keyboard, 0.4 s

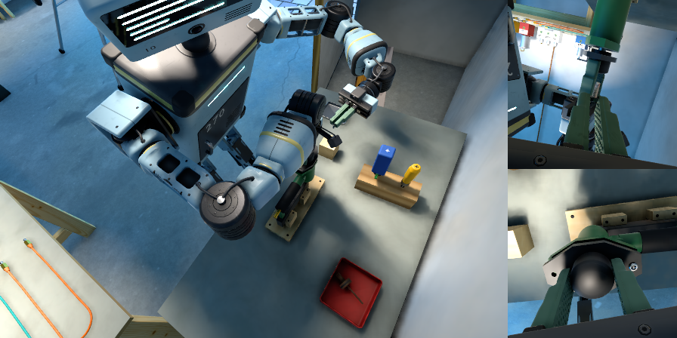R 59 680 449, 2 100 1, -47 2 -88, 41. L 156 650 542, -76 16 -64, 64 1 -76, 8. Base. Camera 1673, -13 85 51, 99 15 0

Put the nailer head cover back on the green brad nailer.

R> f3 x10 L> x7
